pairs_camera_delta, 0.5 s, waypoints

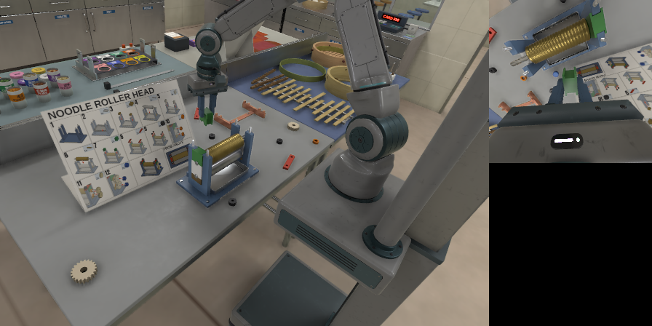R -120 -162 942, -12 77 63, -85 25 -47, 25. Base. Camera 717, 12 -77 -63

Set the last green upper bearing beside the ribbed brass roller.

position x=+117 y=-5 z=+33 rotation rx=+1.5 ry=-13.0 rz=-10.9 grip=-25 | base forward=+0 left=+0 turn_left=+0.0
